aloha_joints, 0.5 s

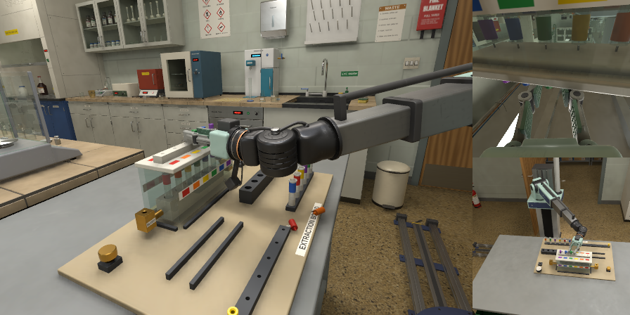R joints -40 81 133 133 -97 -55 -78, 815 408 1051, 97 -25 1, 25 97 0, 29. Torso joints 676. Base. Camera 457 888 1193, 44 -84 -32, -89 -45 -3
[-0.706, 1.409, 0.133, 0.133, -1.691, -0.968, -1.367, 0.30, 0.676, 0.000, 0.000, 0.000]

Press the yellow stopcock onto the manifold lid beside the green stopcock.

[-0.748, 1.460, 0.121, 0.121, -1.604, -1.001, -1.461, 0.30, 0.677, 0.000, 0.000, 0.000]
